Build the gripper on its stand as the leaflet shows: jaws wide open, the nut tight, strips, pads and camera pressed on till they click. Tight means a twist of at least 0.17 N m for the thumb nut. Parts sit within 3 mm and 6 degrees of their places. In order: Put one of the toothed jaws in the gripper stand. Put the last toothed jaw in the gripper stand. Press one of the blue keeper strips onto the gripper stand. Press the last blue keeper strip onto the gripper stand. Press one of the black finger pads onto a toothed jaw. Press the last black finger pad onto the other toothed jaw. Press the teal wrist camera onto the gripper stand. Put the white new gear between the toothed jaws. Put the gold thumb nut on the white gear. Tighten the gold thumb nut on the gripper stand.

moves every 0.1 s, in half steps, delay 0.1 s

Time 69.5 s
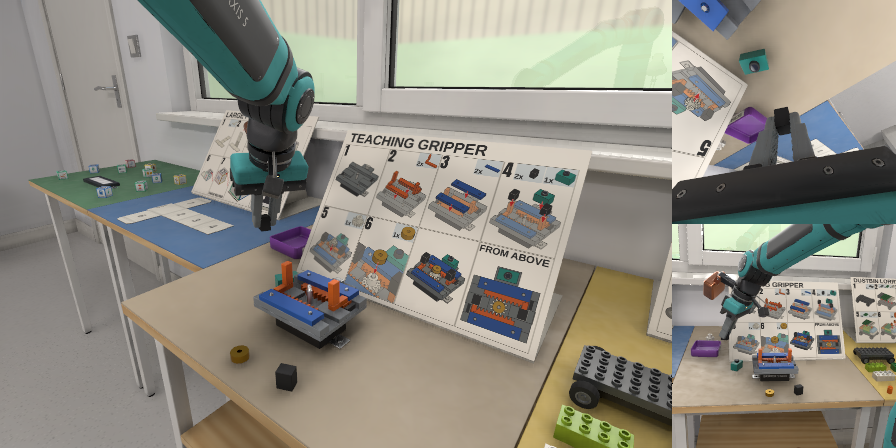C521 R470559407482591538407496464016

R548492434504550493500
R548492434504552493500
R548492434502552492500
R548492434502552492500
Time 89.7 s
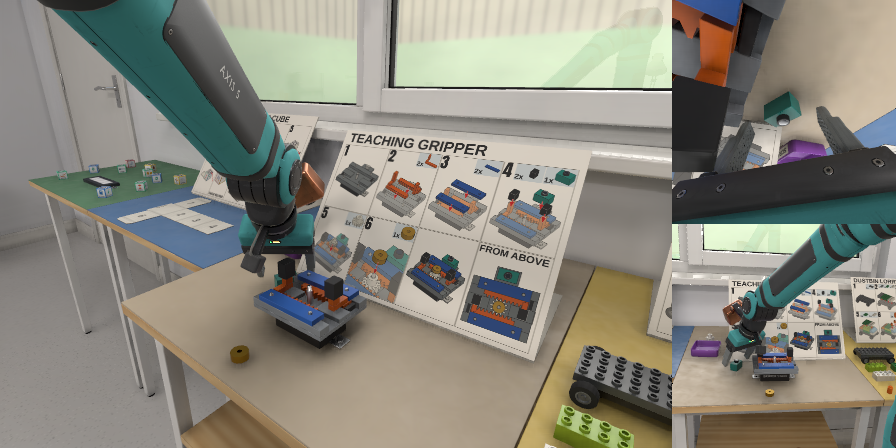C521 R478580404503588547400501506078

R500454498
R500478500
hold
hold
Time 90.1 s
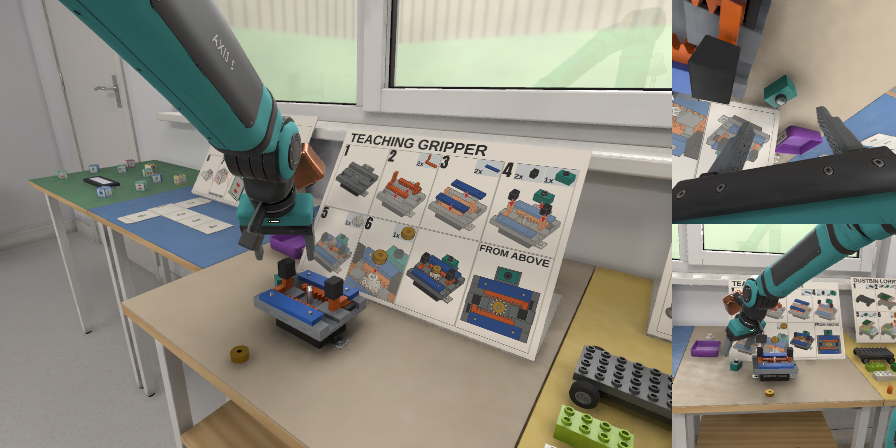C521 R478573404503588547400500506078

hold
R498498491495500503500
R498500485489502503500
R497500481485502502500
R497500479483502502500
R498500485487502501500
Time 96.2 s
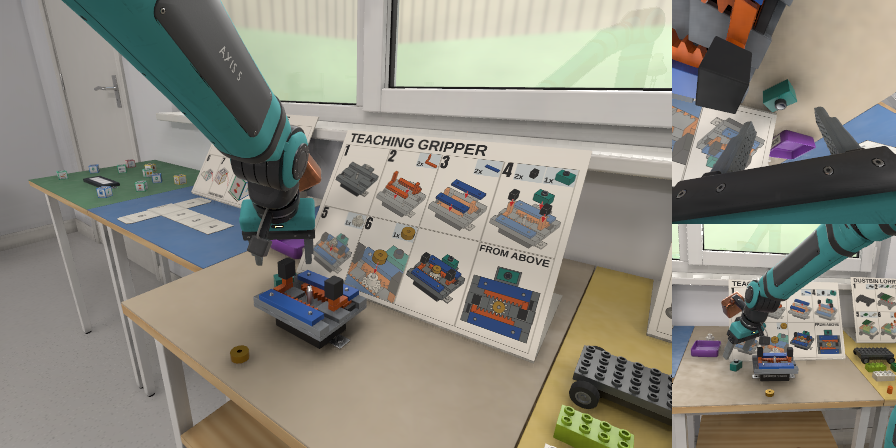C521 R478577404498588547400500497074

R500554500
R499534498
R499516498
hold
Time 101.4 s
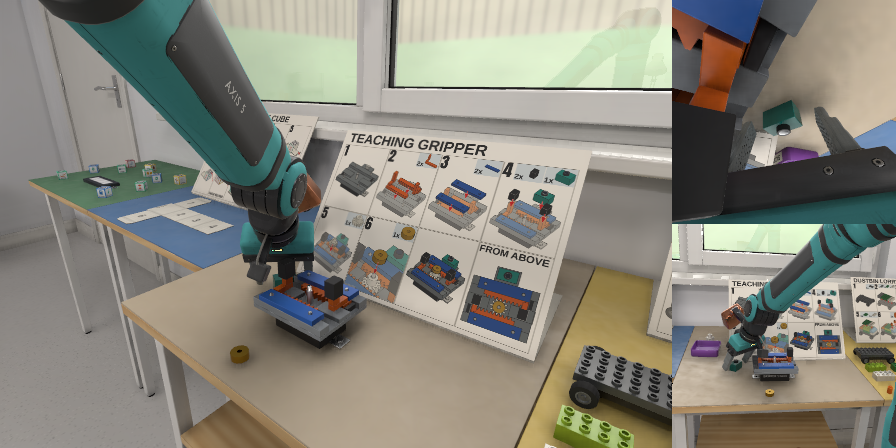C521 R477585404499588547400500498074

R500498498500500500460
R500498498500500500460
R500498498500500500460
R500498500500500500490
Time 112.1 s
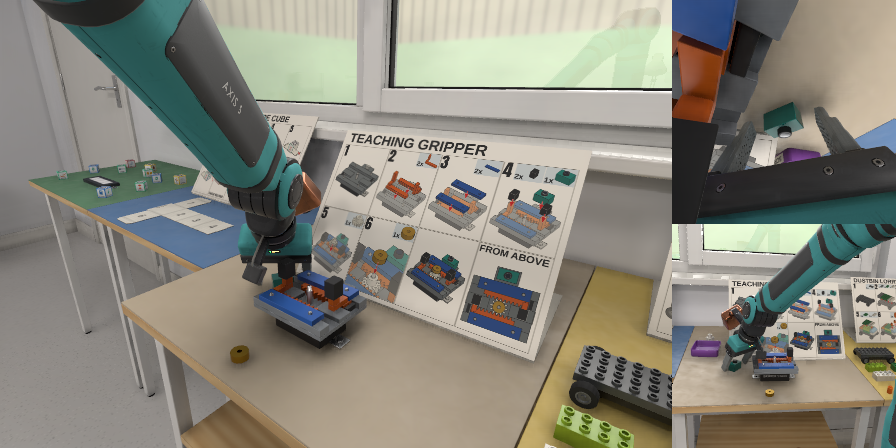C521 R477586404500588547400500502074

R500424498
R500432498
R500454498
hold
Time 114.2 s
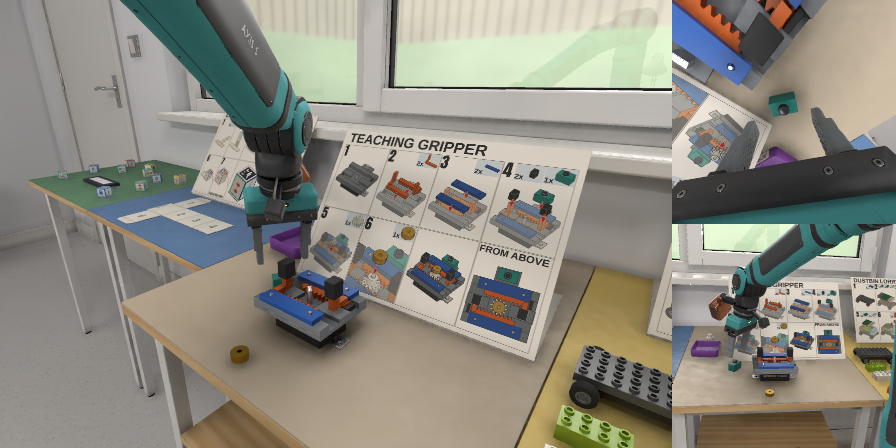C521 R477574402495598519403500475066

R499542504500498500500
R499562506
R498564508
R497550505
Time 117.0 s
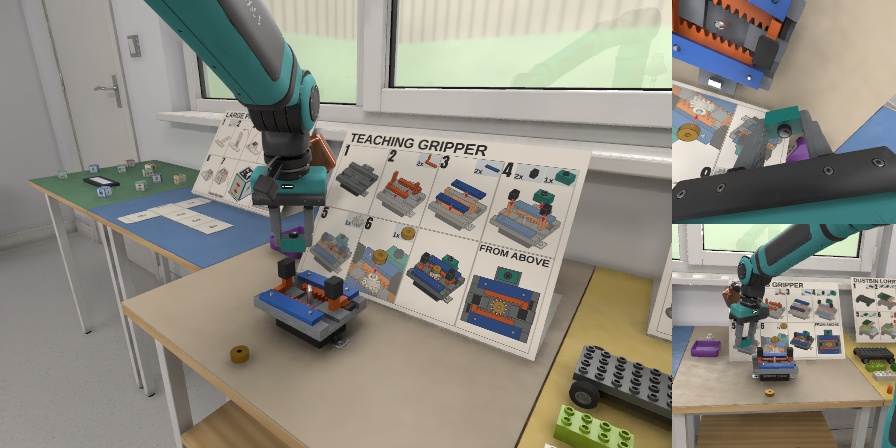C521 R484566399501598518400499508039

R546494464500548498500
R546494464500548498500
R547494462500548498500
R547496462500548498500
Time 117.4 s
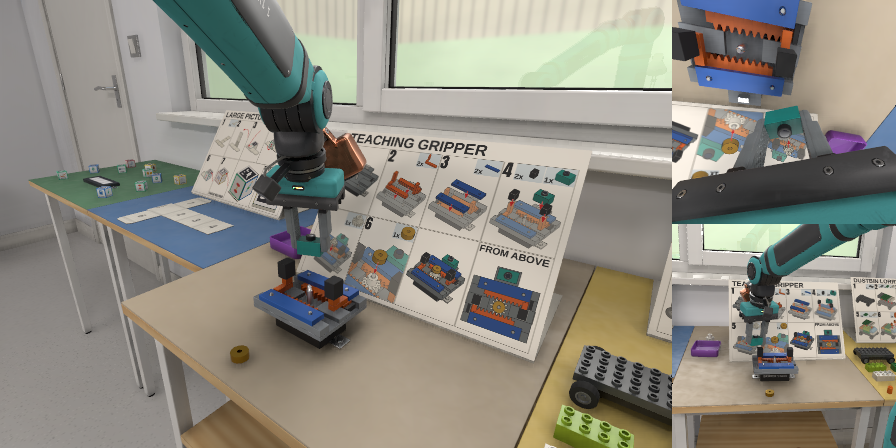C521 R491565394506598518406500534039

R546496464500546500500
R541500467500542500500
R534508474500534500500
R521524481500524500500
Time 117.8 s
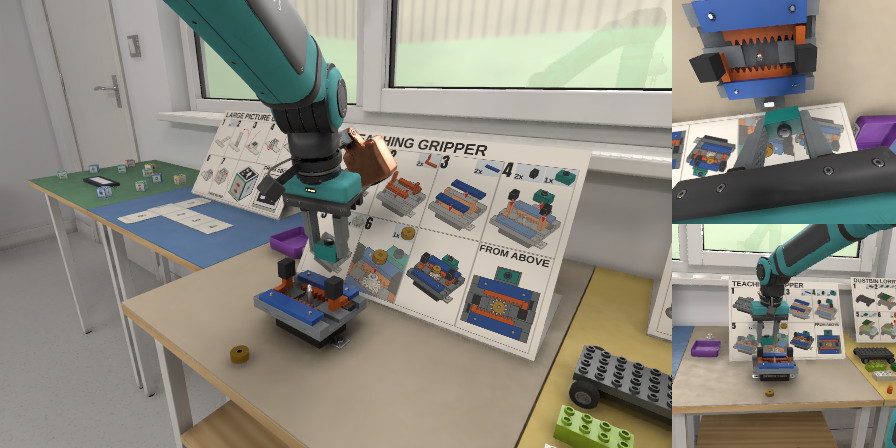C521 R498565388510598516417499556039

R514538487500516500500
R506534493
hold
R500506498500500498500
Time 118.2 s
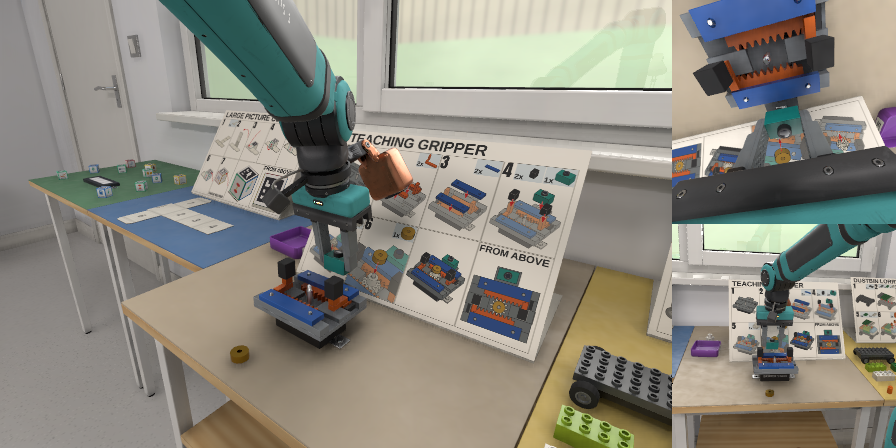C521 R501570386512598515424499565039

hold
hold
hold
R499504498
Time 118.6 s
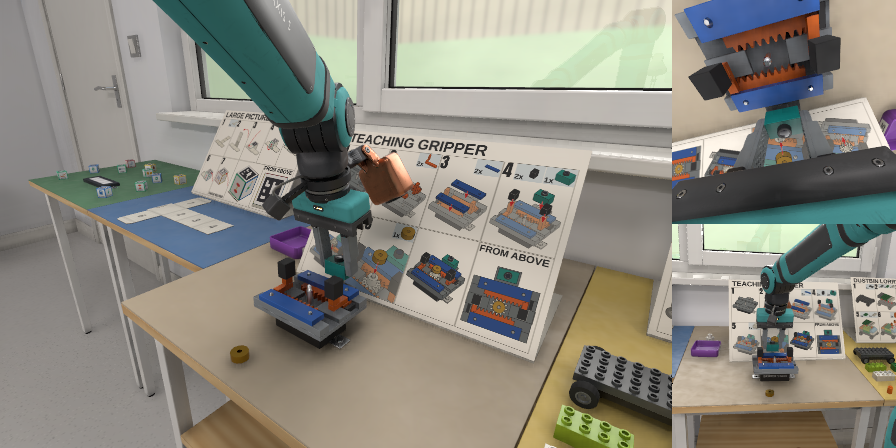C521 R502571386512598515424500565039

R499510498
R499514498
R499516498
R499518498
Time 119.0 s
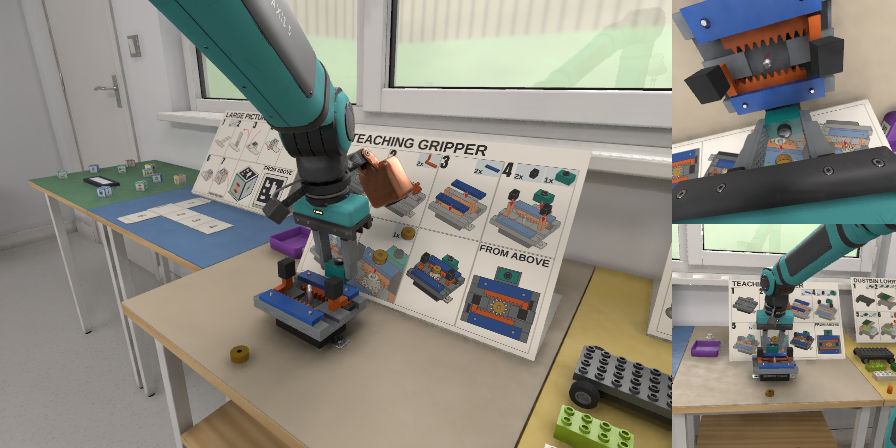C521 R501572386512598515424500565039

R499518498
R500520498
R500518500
hold
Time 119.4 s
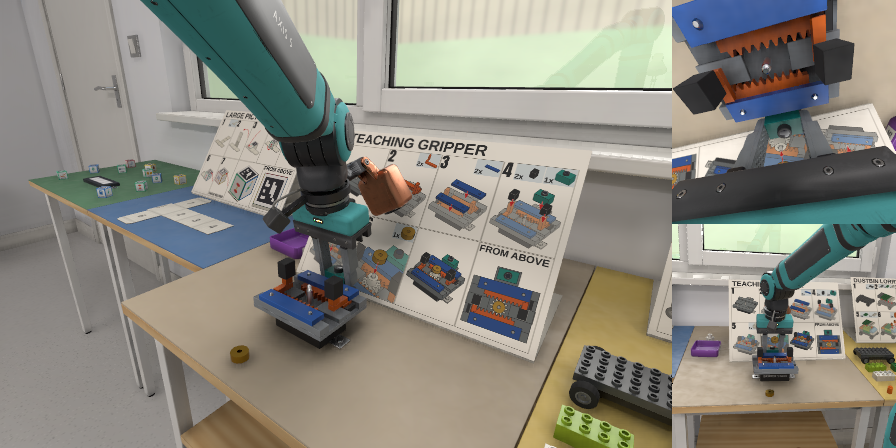C521 R501576386512598515424500565039

hold
hold
R500502498
R500496498
R500494498
hold
hold
hold
R499494498500500500514
R499494498500500500510
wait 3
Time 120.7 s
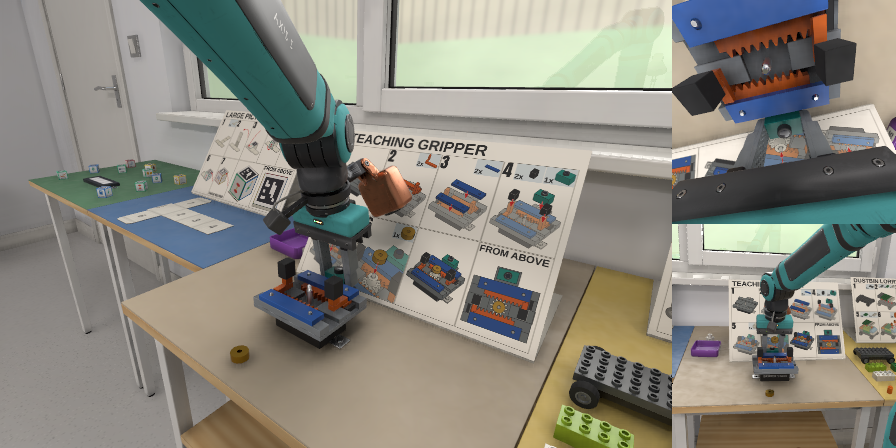C521 R501576386512598514424500565039

hold
hold
R500498500
R500482500
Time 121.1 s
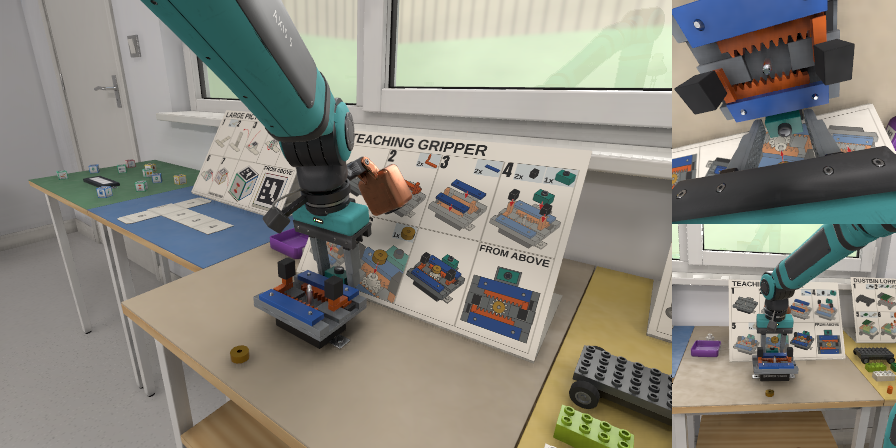C521 R501575386512598514424500565049

R500454502500502500500
R498424510502502499500
R496406524503504497500
R490404549503504495500
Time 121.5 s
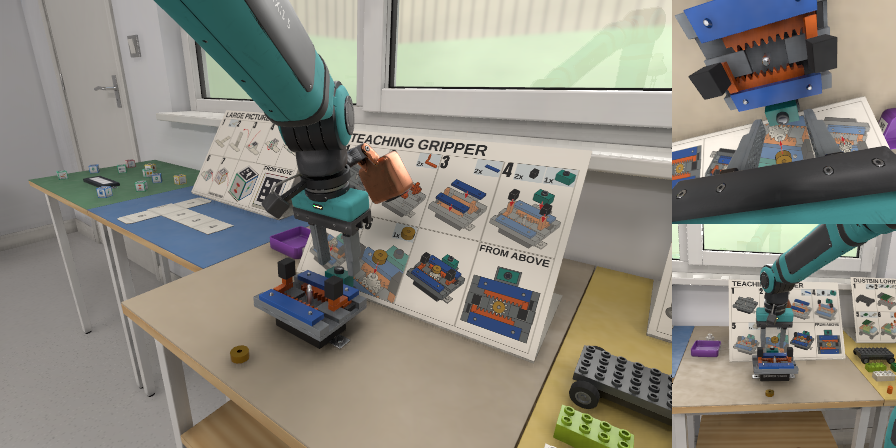C521 R501568386513598515425500566049

R484412578506506493500
R479422604506506491500
R474430624509508490500
R473436631509508490495
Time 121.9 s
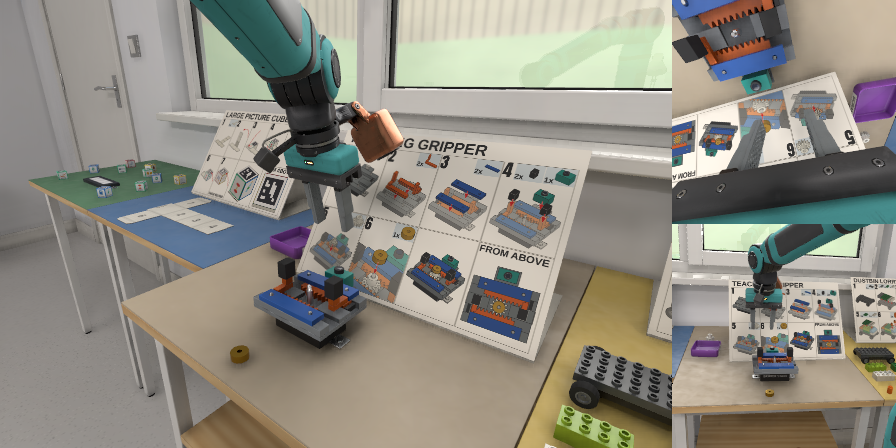C521 R499555398517597517427501568049

R471436637509508490500
R471436637509506490500
R471438637508506492500
R471438639510506492500
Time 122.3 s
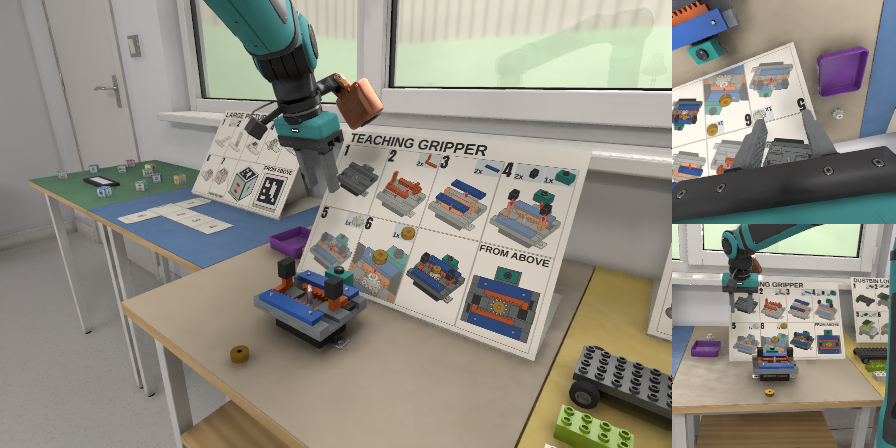C521 R495545420523595520430502571044

R471438637510508492500
R473444638511508490500
R478456633511508490500
R485480624511506490500
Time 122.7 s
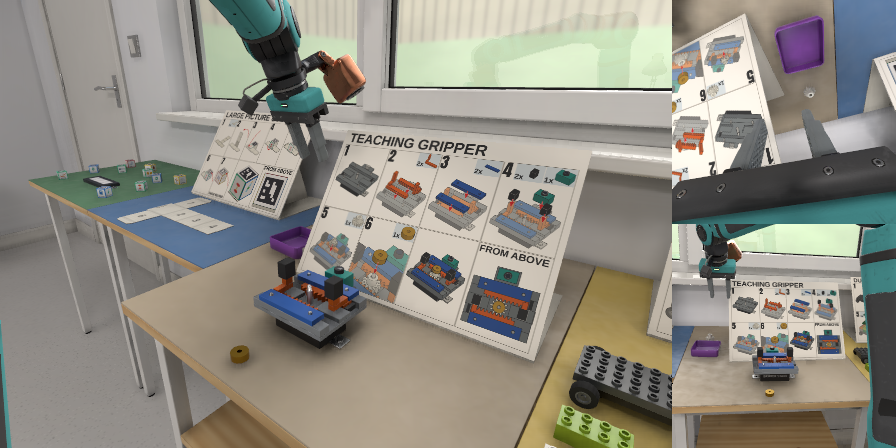C521 R490536441528593523433502574044

R497510609510506492500
R508544589508506492500
R521578571508506492500
R529602555508504494500
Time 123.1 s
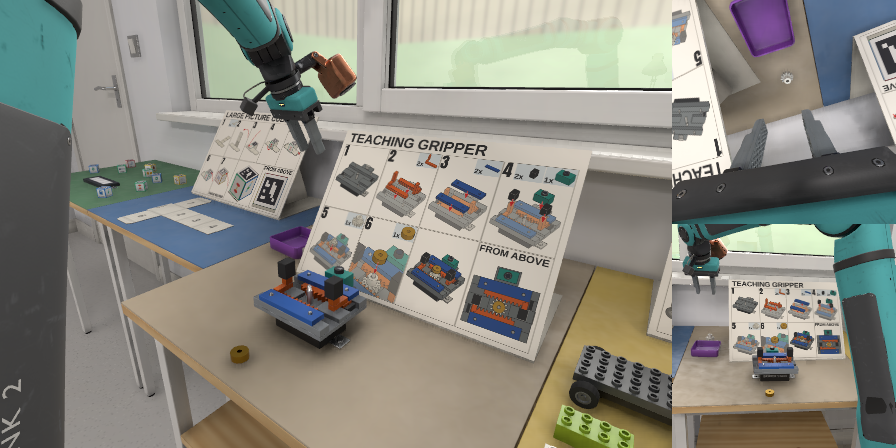C521 R490538458533591527435501576044

R535614540508504494500
R536618530
R537616526505504495500
R533612525505502495500
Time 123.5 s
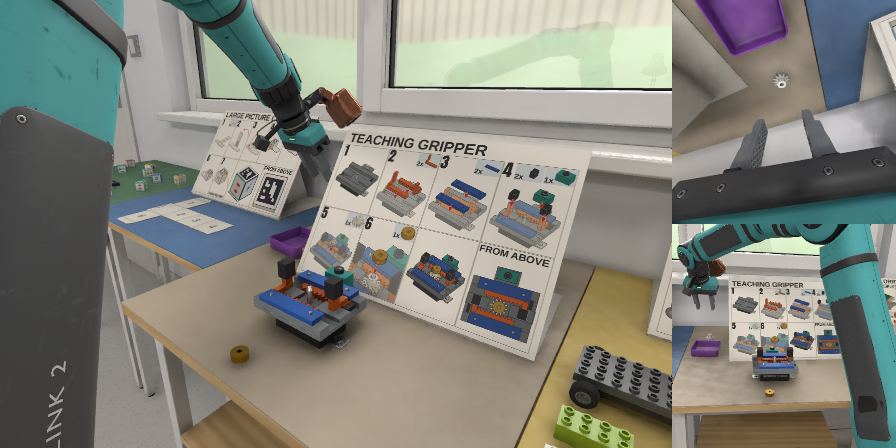C521 R495556465537589529437501578044

R531600523505502495500
R523578516505502497500
R515546508
hold
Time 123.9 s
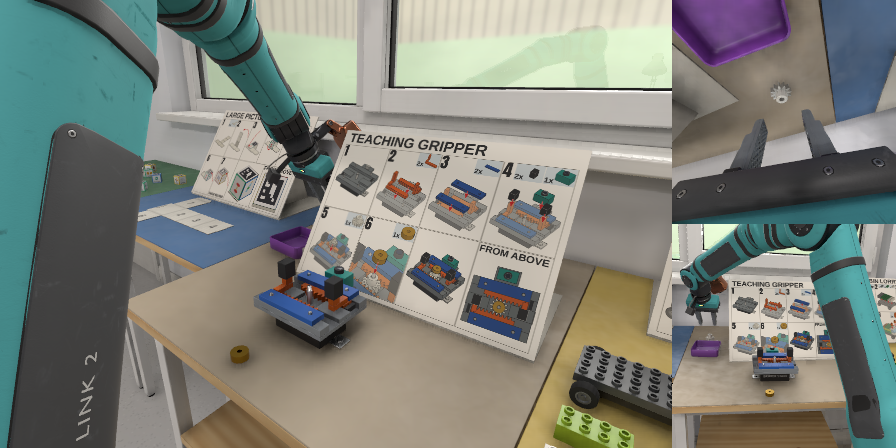C521 R500571469539587530438500579044

hold
hold
hold
R507518504
R515538508
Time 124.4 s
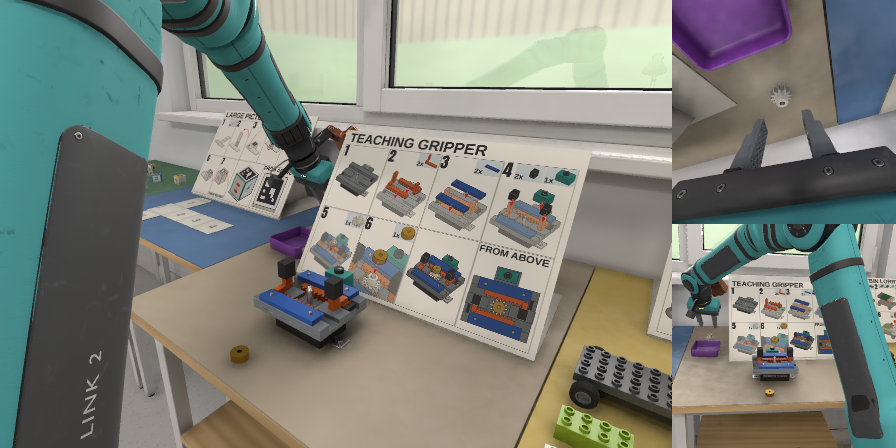C521 R500573469539587531438500579044

R520556511
R520560511
R514548510
R509532506
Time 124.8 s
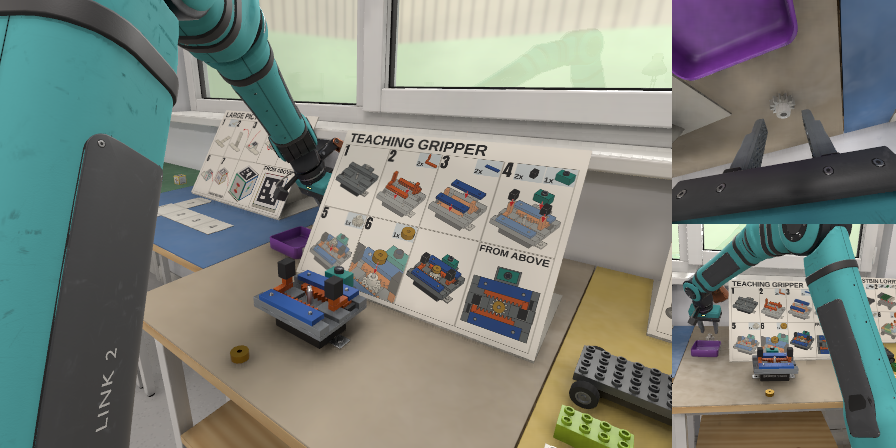C521 R503581471539587530438500579044

hold
hold
hold
R500498498500500500460
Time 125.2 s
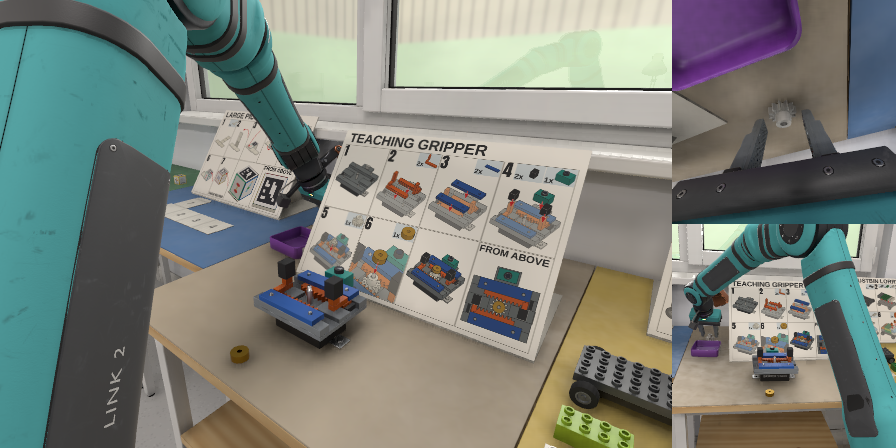C521 R504585472539587531438500579044

R500498498500500500460
R500498498500500500462
hold
hold
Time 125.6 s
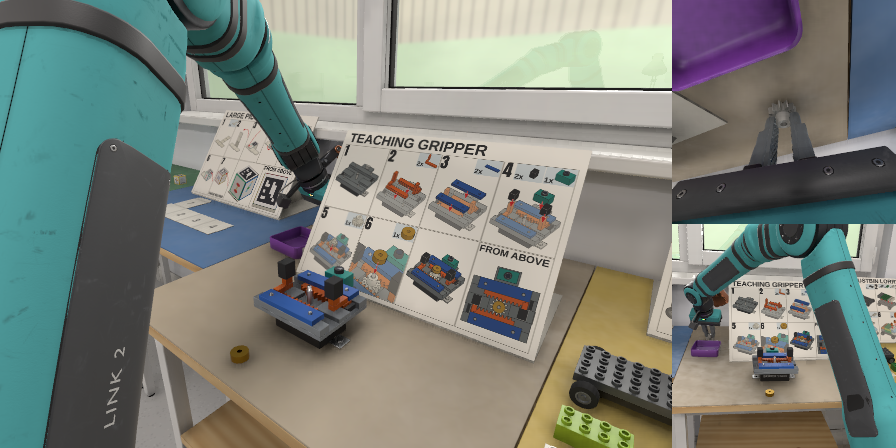C521 R504585472539587530438500579016

hold
R486480482495496497500
R472462464487492493500
R455442441482486489500
R446434428479484486500
R442434419476482488500
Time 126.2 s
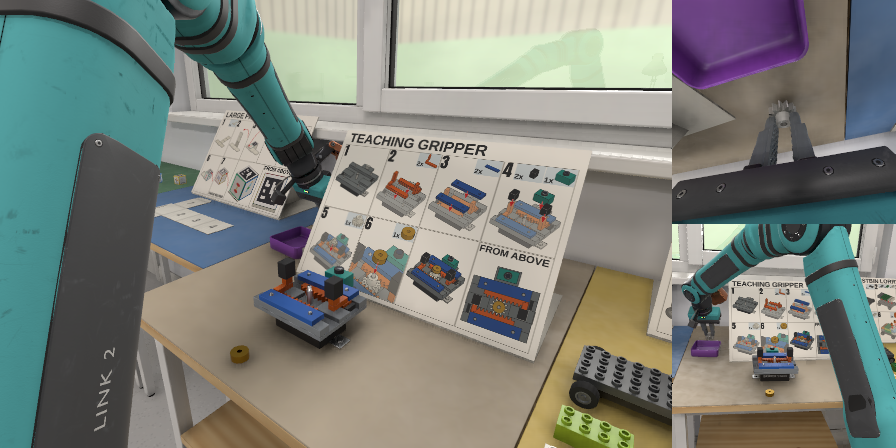C521 R500581468541587528436506576016

R439436414476484488500
R437442409480486491500
R438450406483488494500
R439460402487492495500
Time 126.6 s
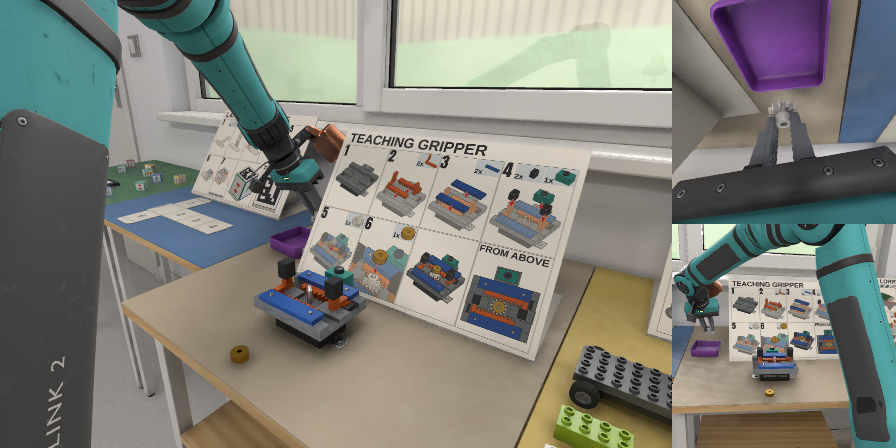C521 R491571455544587521430519569016

R444470395491494496500
R454474389
R468476384498498500500
R485474383501500504500
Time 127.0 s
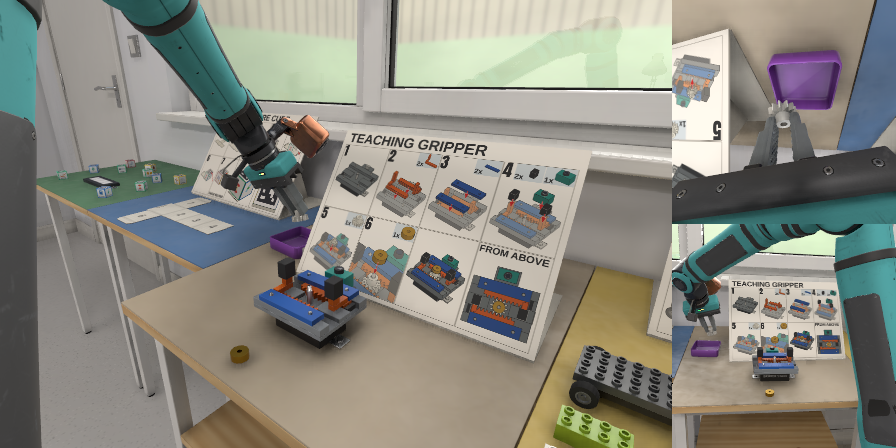C521 R482566440546587518428525565016

R501474383
R516474382502500507500
R525474385504498507500
R530476384506498508500
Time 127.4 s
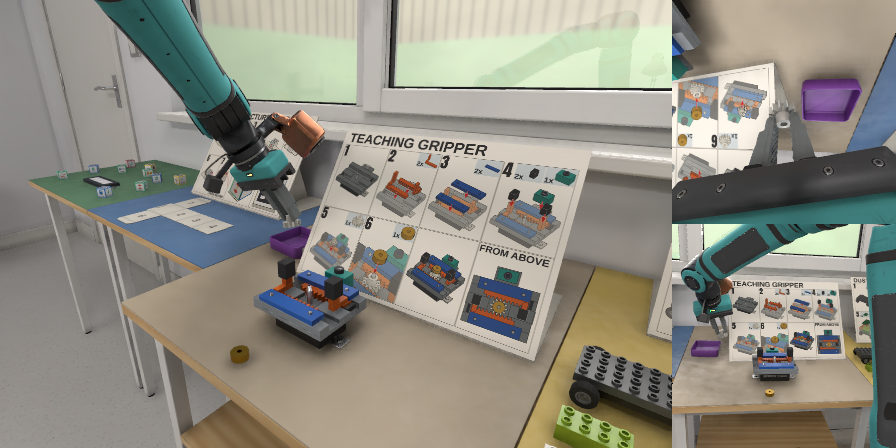C521 R481562422545587519427523565016

R531476386509496506500
R532478384509496506500
R529480386509494506500
R529484386511494507500
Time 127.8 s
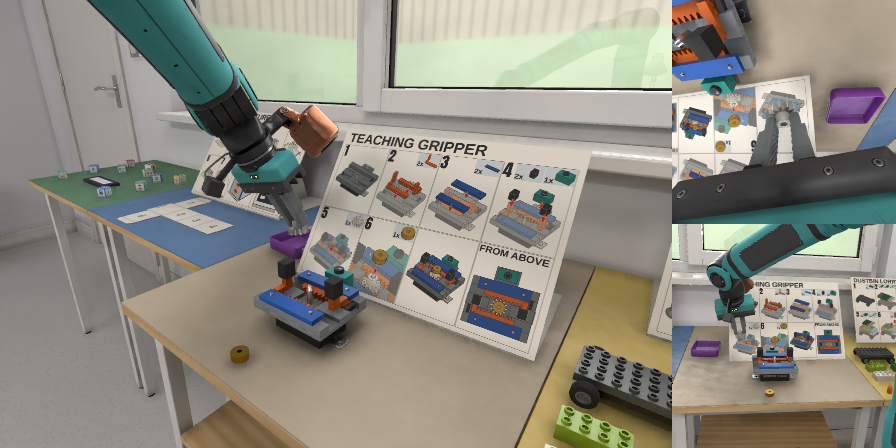C521 R485559404541588524425517564016

R527488387511494507500
R522502390515496508500
R516518397516498508500
R509536409516502510500
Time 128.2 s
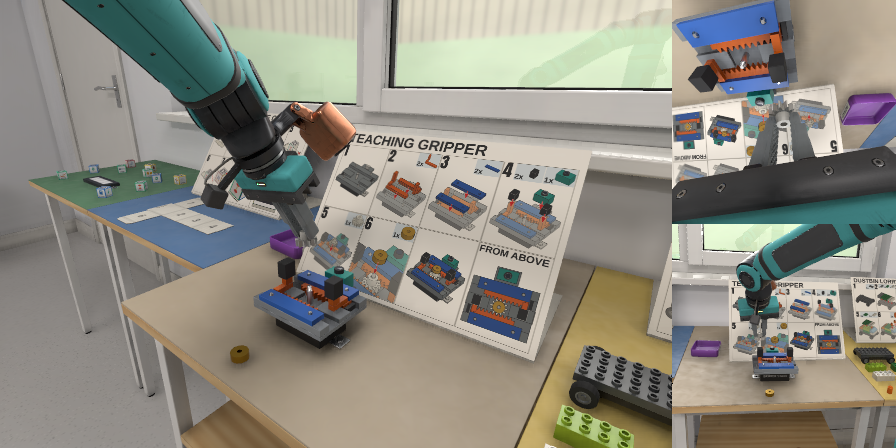C521 R490557387536588530423511562016

R504546427516506510500
R500538452
hold
hold
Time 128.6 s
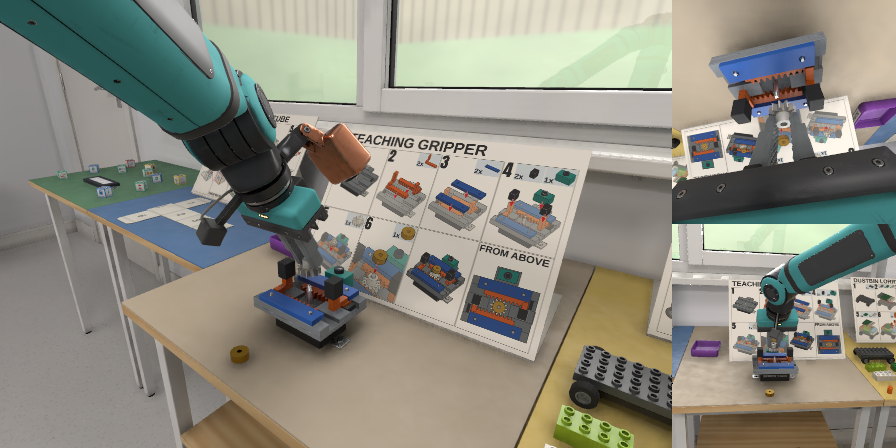C521 R491563375532587537423501564016

R499500496
hold
hold
hold
R500504498500502500500
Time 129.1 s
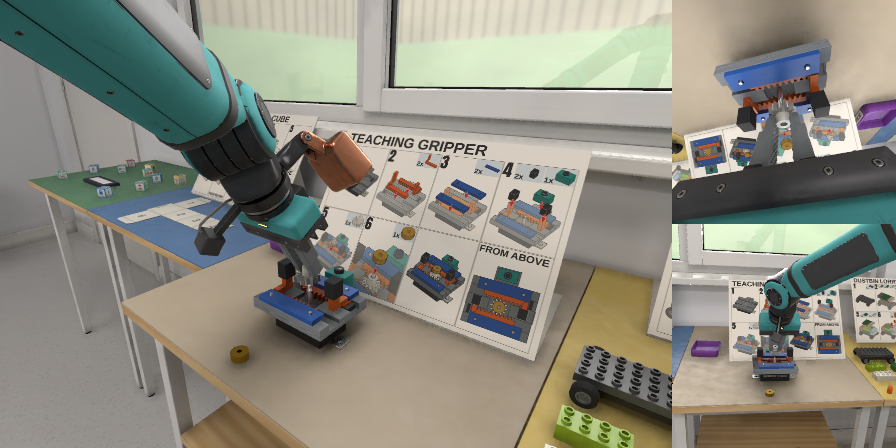C521 R491564373532587537424500565016

R500512498500504500500
R500518498
R500520500
R500518500
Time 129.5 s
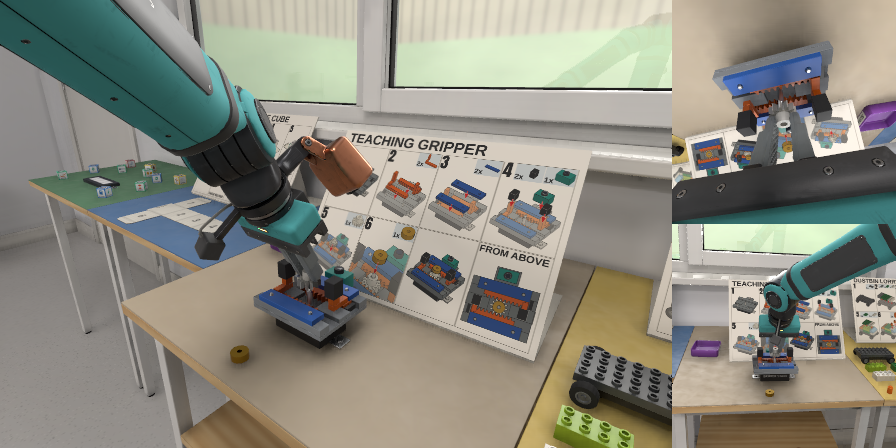C521 R491566373533587537425500566016

R500514498
R499512498
R499510498
R498508500
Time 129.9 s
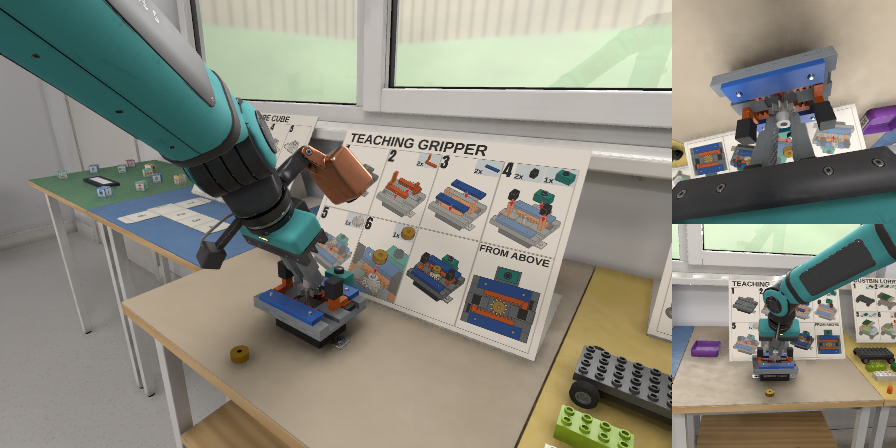C521 R491569373533587537425500566016

hold
R500500498
hold
R500498498
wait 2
R500502498
R500508498
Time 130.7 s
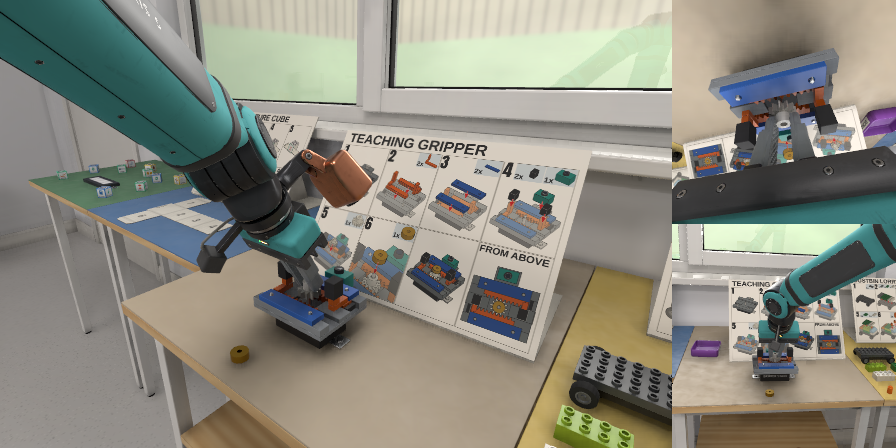C521 R491570373533587537425500566016

R500512498
R499512498
R499512498502498500500
R499510498
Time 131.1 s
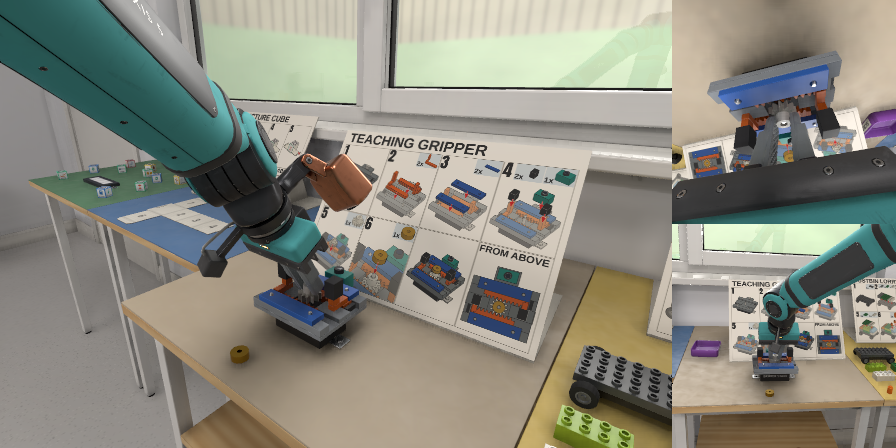C521 R491572373533587537425500566016

R500510500
R500510500
hold
hold
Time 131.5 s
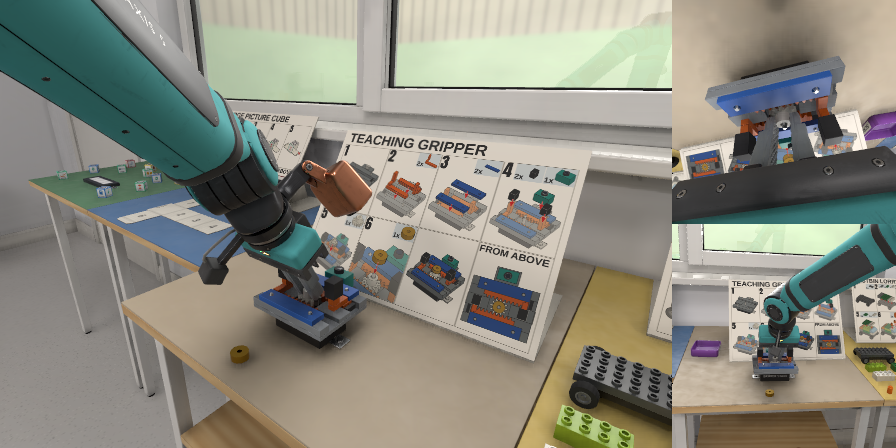C521 R491574373532587538424500565016

hold
R499500498500500500514
R499500498500500500511
hold
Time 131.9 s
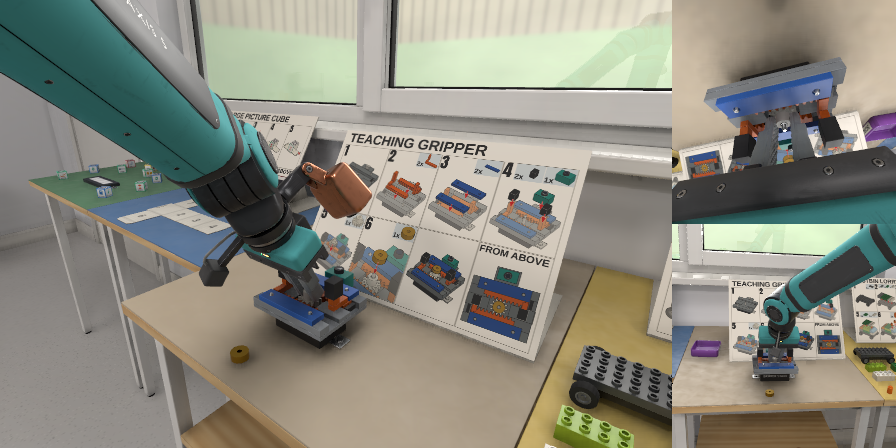C521 R491574373532587538424500565027

hold
R499494498500498500500
R491472487496496499500
R481448477494492499500
R472432466490486499500
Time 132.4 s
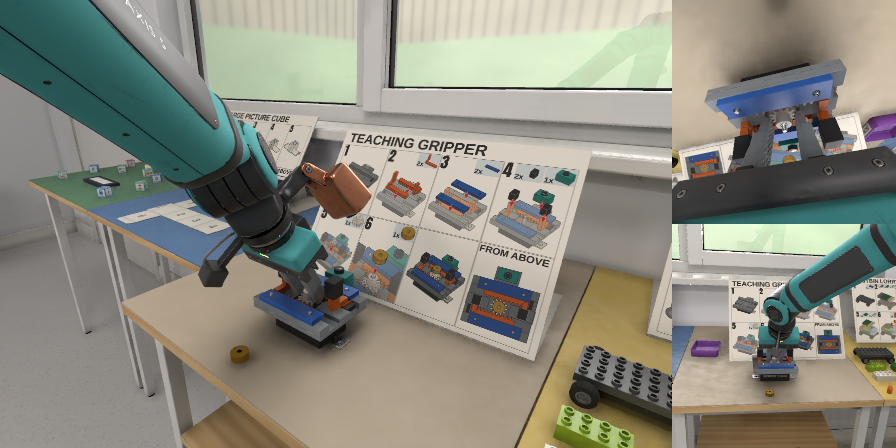C521 R490574373532587538424500565027

R466430462486478498500
R464446464480472499500
R464464470476466498500
R467484475473462499500
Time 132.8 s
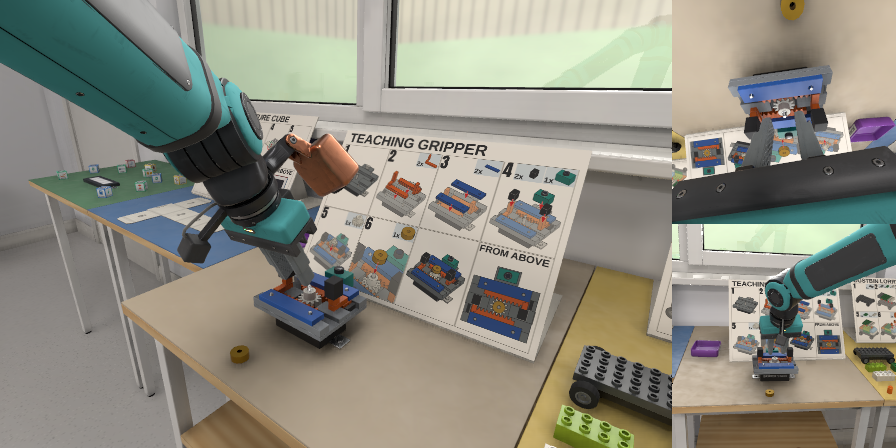C521 R486564368530589535418505557027

R472498478473458499523
R474506481475456500500
R473510483475454500500
R473512483475454502500
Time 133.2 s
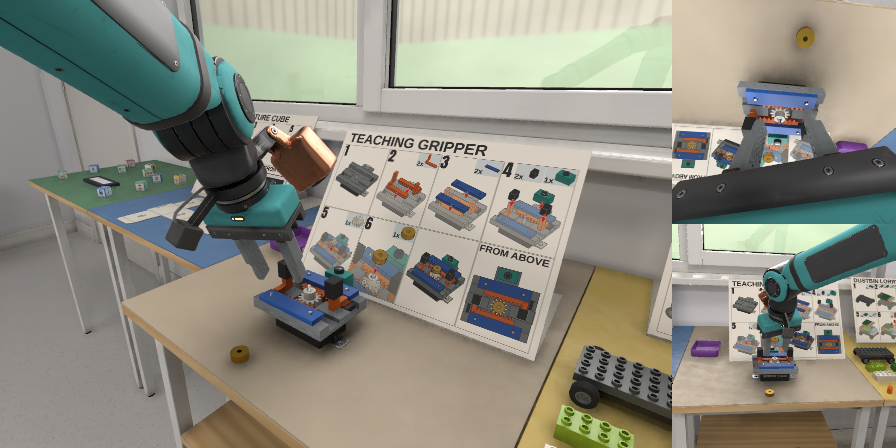C521 R481563364524593527408513537050

R473512483476454504500
R475512483476454504500
R475510483478454505500
R473510483478454505500
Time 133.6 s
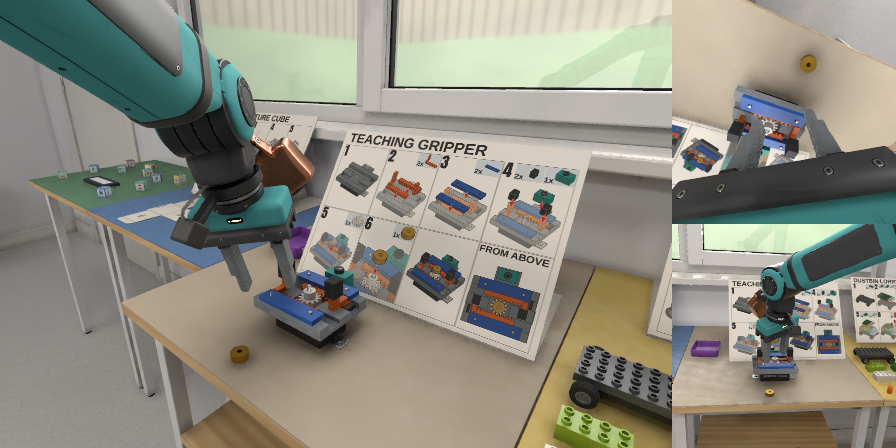C521 R477565362517596520402515511050

R473510483480454507500
R474510481480454507500
R474512481481454510500
R474512481481454510500
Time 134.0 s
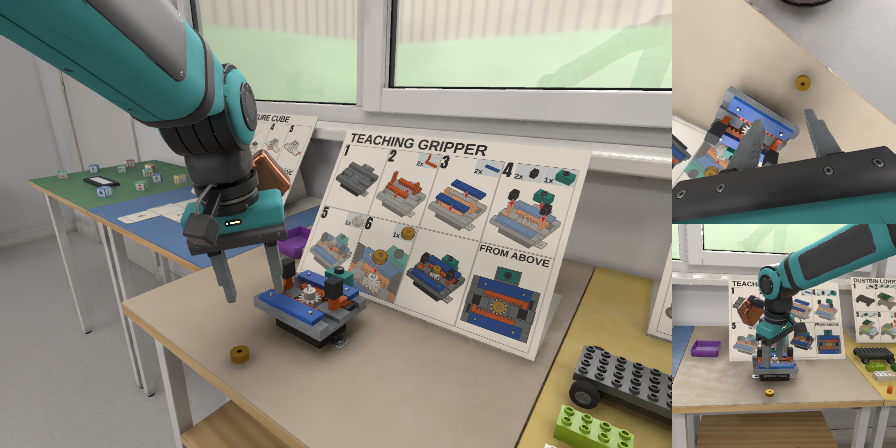C521 R473567360510599512402512485050

R475512483483454510500
R477514486485458511500
R481518487487464509500
R486532490490474508500
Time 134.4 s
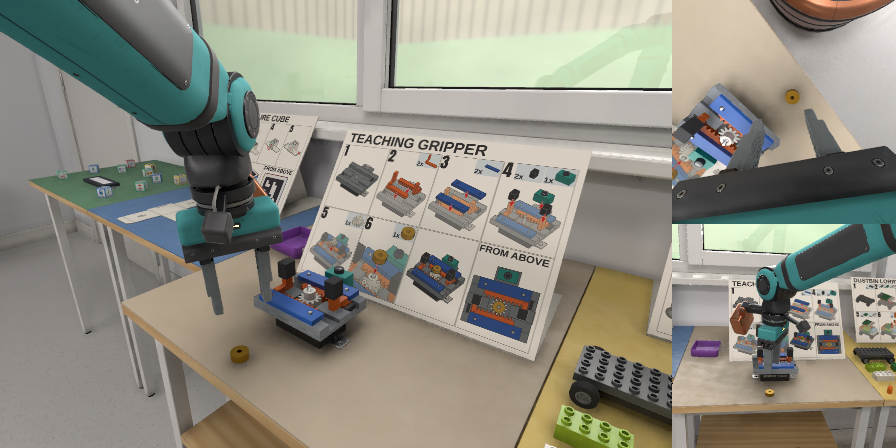C521 R469569357503600504408505460050

R490542491495482505500
R495538495
hold
R499508498500500500500
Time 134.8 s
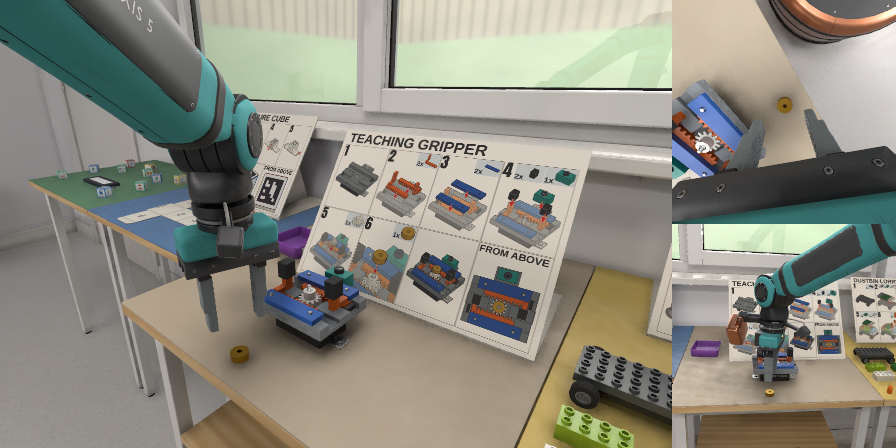C521 R467574356500600500414500449050

hold
hold
hold
R500520498500498500500
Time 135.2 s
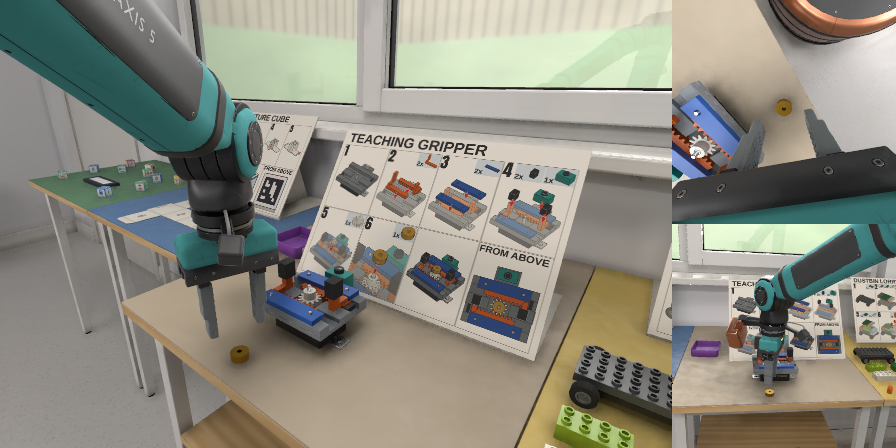C521 R467576356500600500414500449050

R500542500500496500500
R500562500500494500500
R498566500500494500500
R499552498
